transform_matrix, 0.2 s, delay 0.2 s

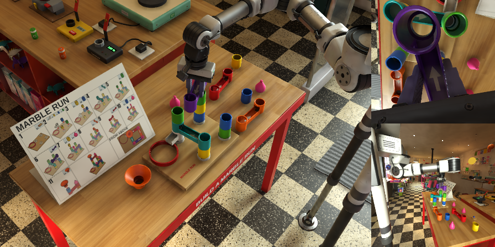R 688 114 233, 0 0 -100, 99 16 0, 30. Base. Camera 274 978 1145, 31 -59 -74, -89 -46 0
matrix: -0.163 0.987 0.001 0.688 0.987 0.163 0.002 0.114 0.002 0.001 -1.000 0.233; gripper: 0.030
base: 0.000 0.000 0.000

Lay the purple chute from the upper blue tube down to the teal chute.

matrix: -0.163 0.987 0.000 0.689 0.987 0.163 0.002 0.114 0.002 0.000 -1.000 0.232; gripper: 0.000
base: -0.046 0.010 0.000
